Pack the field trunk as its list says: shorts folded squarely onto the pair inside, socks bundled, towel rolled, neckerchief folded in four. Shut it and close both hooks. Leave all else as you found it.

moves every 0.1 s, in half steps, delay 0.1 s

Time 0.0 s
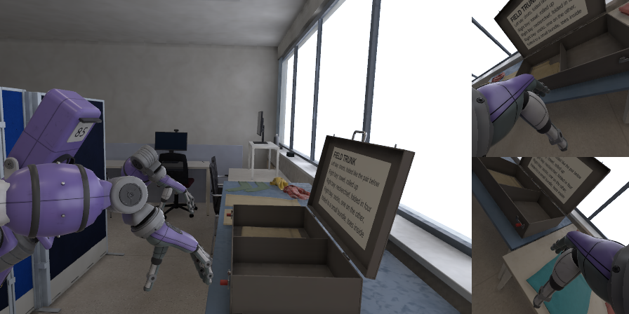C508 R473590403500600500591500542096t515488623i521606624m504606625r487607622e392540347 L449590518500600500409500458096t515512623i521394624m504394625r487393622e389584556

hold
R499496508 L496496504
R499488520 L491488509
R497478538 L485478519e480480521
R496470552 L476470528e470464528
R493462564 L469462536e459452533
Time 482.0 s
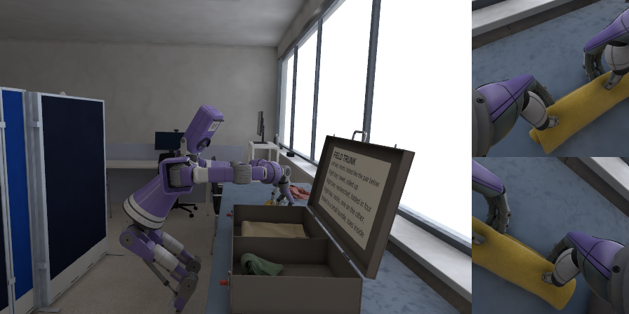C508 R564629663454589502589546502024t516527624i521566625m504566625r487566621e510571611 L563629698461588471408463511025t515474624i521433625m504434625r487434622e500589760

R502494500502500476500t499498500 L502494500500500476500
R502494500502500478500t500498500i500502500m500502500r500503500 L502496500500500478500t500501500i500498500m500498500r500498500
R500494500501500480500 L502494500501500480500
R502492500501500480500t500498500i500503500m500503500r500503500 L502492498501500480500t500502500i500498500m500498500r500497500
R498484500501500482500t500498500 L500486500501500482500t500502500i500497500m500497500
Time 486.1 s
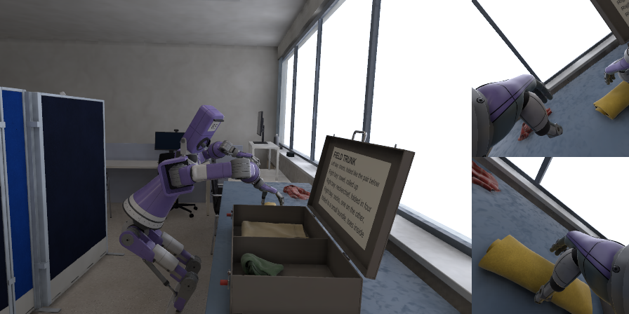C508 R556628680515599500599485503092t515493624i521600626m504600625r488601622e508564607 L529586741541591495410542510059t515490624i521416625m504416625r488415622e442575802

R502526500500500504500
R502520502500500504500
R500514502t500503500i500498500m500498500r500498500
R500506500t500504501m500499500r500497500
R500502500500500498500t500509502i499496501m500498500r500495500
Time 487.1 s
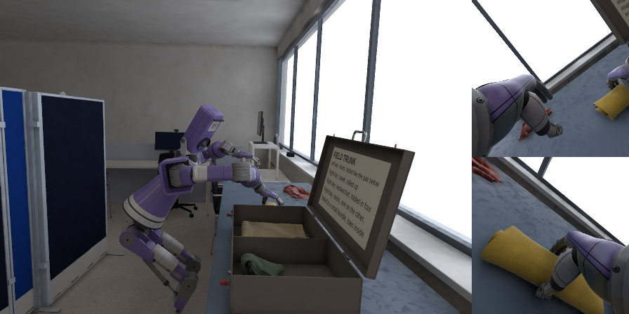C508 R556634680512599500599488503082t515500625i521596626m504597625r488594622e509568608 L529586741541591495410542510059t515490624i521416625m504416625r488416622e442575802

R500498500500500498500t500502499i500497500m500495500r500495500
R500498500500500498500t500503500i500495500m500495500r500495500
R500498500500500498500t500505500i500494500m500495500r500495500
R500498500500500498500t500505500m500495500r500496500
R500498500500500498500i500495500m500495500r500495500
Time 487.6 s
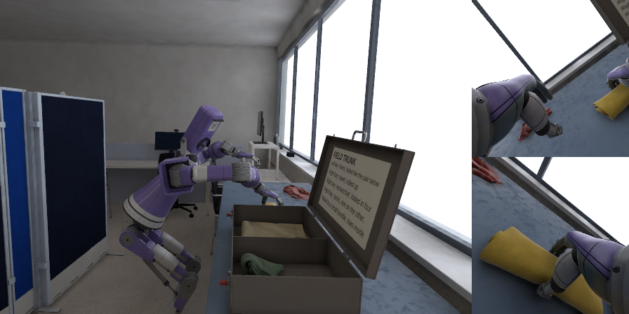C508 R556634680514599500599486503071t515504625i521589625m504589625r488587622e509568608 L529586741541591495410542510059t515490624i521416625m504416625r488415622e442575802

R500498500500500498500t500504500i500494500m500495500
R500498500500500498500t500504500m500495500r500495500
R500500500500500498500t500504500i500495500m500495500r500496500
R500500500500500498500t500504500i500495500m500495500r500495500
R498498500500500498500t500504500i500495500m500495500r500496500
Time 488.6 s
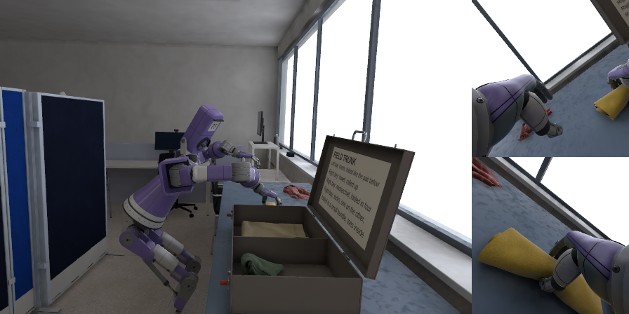C508 R556633680517598500598483503043t515516624i521574625m504575625r488575622e508568608 L529586741541591495410542510059t515490624i521416625m504416625r488415622e442575802

Rt500505500i500495500m500495500r500495500
Rt500505500i500495500m500495500r500495500
Rt500505500i500495500m500495500r499495500
Rt500505500i500495500m500495500r499495500
Rt500505500i500495500m500494500r500495500
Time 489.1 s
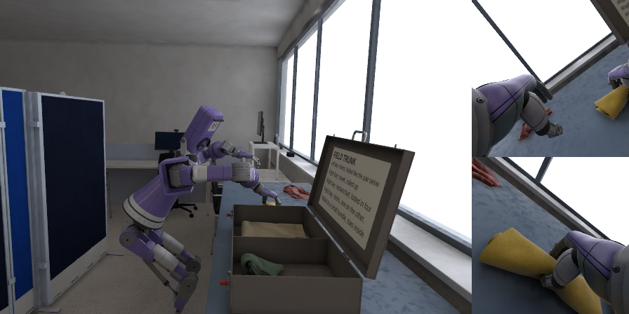C508 R556633680518598500598482503030t515522625i521567625m504567626r488567622e509568608 L529586741541591495410542510059t515490624i521416625m504416625r488416622e442575802

Rt500506500i500495500m500494500r500495500
Rt500506500i500494500m500494500r500495500
Rt500507500i500494500m500494500r500495500
Rt500507499i500493499m500493499r500494500
Rt500504499i500492499m500493499r500494500
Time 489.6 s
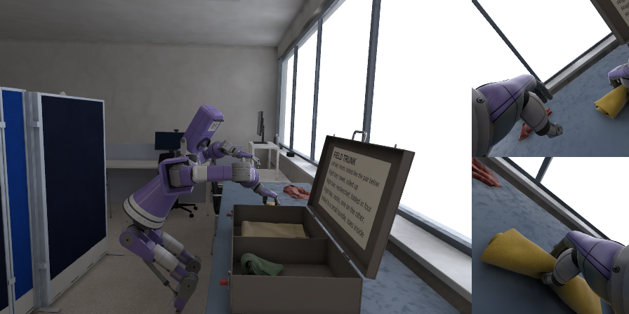C508 R556633680518598500598482503019t515527625i521561626m504560626r487560622e508568608 L529586741541591495410542510059t515490624i521416625m504416625r488415622e442575802

Ri500492499m500492499r500494500
Ri500492499m500492499r500494500
Ri500492499m500492498r500494499
R500500500i500492498m500491498r500494499
Ri500491498m500497498
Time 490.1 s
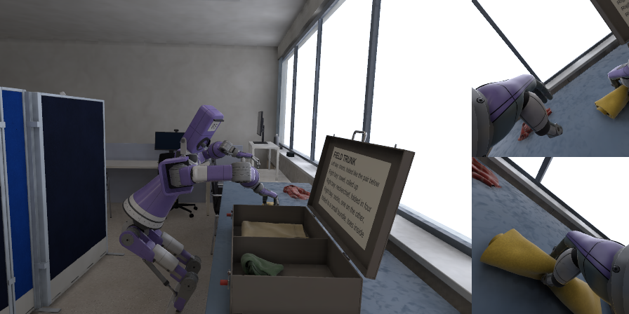C508 R556633680518598500598482503016t514524625i522556627m504554627r487551622e508568608 L529586741541591495410542510059t515490624i521416625m504416625r488415622e442575802

Rt501512498i499494498m500496498
Rt502518496i498492497m501495497
Rt502522495i498490496m501493497
hold
hold
Rt502520495
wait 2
R500490498500498500500
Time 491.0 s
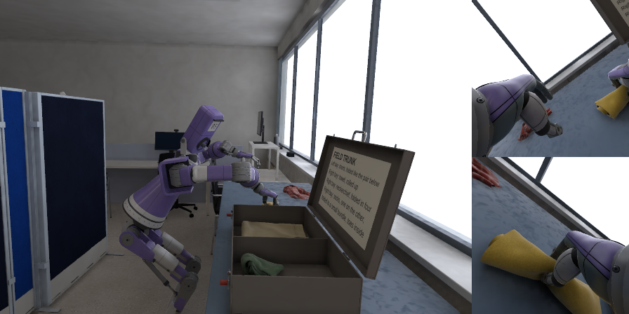C508 R556633680518598500598482503012t514525625i521553626m504552627r487549622e508568608 L529586741541591495410542510059t515490624i521416625m504416625r488416622e442575802

R498476498500496500500e495478492
R496458498500494498500t502520495
R494446496500492498500m500493497
R492434493500490498500
R492430493500488498500
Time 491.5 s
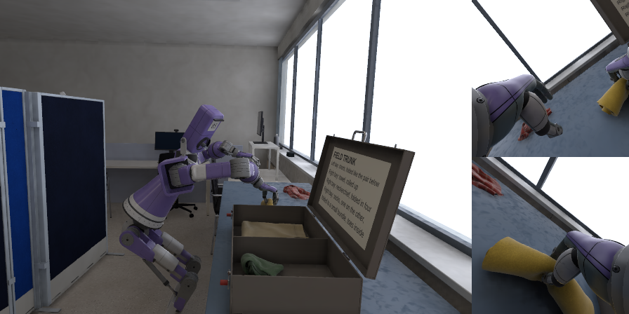C508 R555623679519598501598481508012t514526625i521553626m504552627r487549622e507563605 L529586741541591495410542510059t515490624i521416625m504416625r488415622e441575802

R491432491500484496500t502520495i499489496e478462468
R489440487500482496500e475464462
R489452485498476496500
R489464485498472496500
R491468485498470494500m501493496
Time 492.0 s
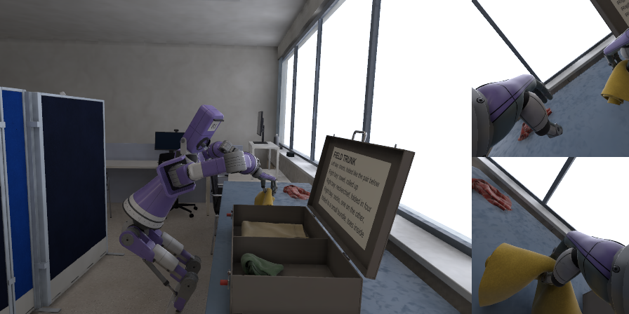C508 R552608676522597504594478525012t515526625i521553626m503552627r487549622e501555596 L529585741541591495410542510059t515490624i521416625m504416625r488416622e442575802

R489470485498468494500
R489470483498468494500
R489470483498468496500t500520495
R489472481498470496500
R487472481498470496500e469492464
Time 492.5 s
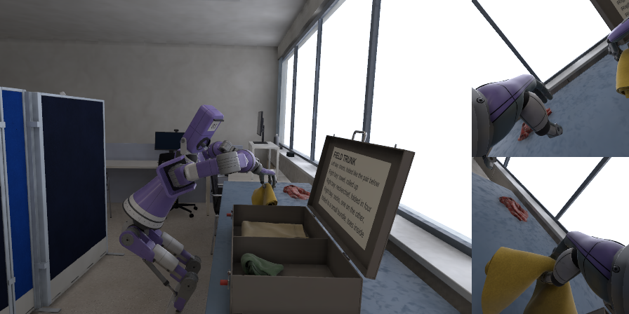C508 R550600672525596509582474551011t517526625i521553626m504552627r487548622e494554585 L529586741541591495410542510059t515490624i521416625m504416625r488415622e442575802

R487474481498468494500e468492468
R489474483498468494500e472498470
R489476483498468494500e478514470
R489478483498468496500e484524473
R489482481496470496500
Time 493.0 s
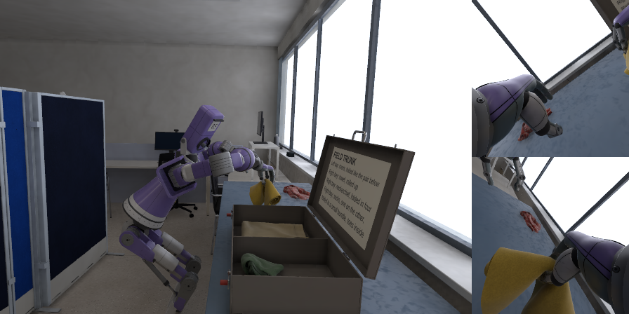C508 R546593668527595515562471573011t518527625i521554626m504552626r487548622e487554576 L529586741541591495410542510059t515490624i521416625m504416625r488415622e442575802

R489480479496468496500
R487482479498468498500
R485484479498468498500
R485484479496468498500
R485486479496468498500
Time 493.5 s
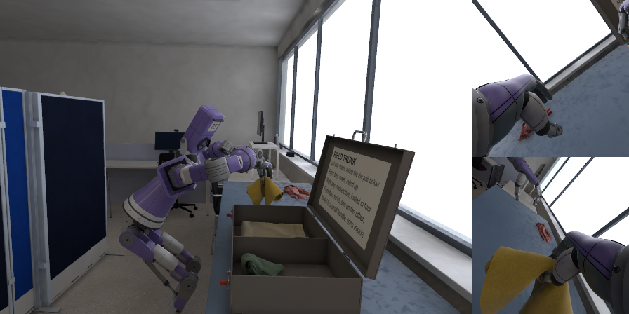C508 R543588663524595521538471588011t519527625i521554626m504552626r487548622e483559571 L529586741541591495410542510059t515490624i521416625m504416625r488416622e442575802

R485486479496468498500
R485488481496468498500
R487488481498468498500
R487488481498468498500e502506500
R489490483498470498500
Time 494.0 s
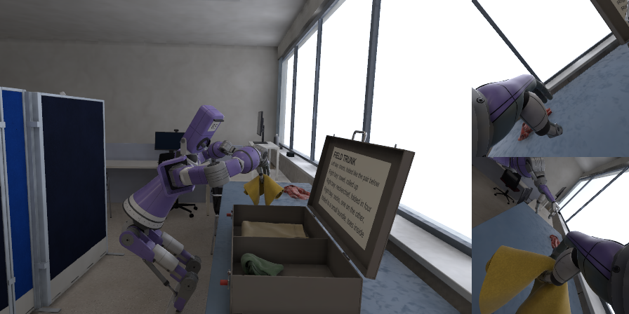C508 R539585658520595525511473596010t520527625i521554627m504551626r487548622e483564569 L529586741541591495410542510059t515490624i521416625m504416625r488416622e442575802

R491490487496476498500
R493494489498482500500 L500500500
R494496494498488500500
hold
hold
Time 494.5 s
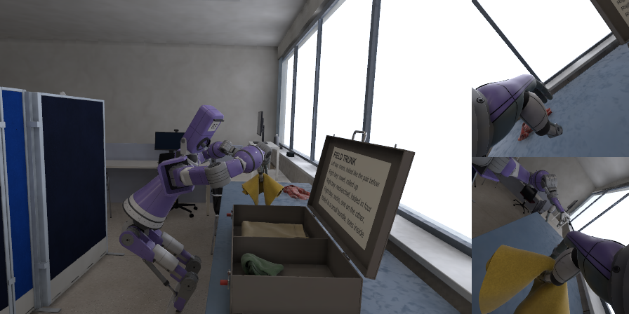C508 R537583655517595527494474596010t520527625i521554627m504551626r487548621e484565570 L529586741541591495410542510059t515490624i521416625m504416625r488416622e442575802

hold
R500500498500498500500
hold
hold
hold
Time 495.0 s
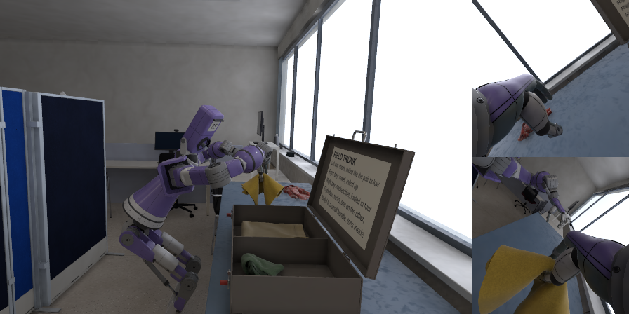C508 R537583655516595527493474596010t520527625i521554627m504551626r487548621e484565570 L529585741541591495410542510059t515490624i521416625m504416625r488416622e442575802

hold
hold
hold
hold
hold
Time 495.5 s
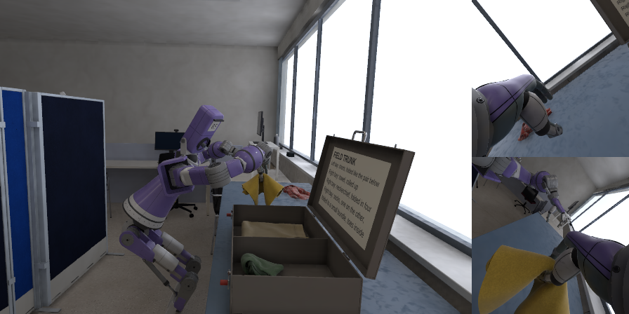C508 R537583655516595527493474596010t520527625i521554627m504551626r487548621e484565570 L529585741541591495410542510059t515490624i521416625m504416625r488416622e442575802

hold
hold
hold
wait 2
R500480502492502499500
R502460502486502497500
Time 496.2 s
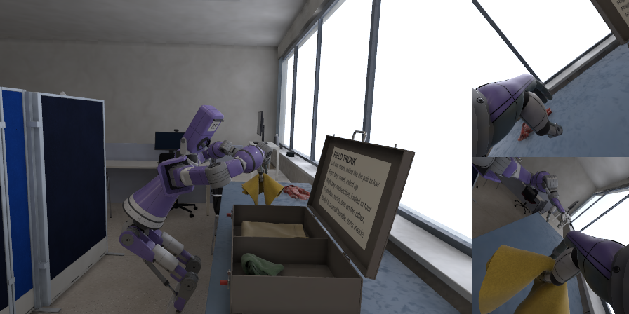C508 R537583655516595526493475597010t520527625i521554627m504551626r487548621e484565570 L529586741541591495410542510059t515490624i521416625m504416625r488415622e442575802

R502450504484502495500
R502452504484502497500e508458523
R504450502484502497500m500493497e508452527
R502454502484502497500
R502472502
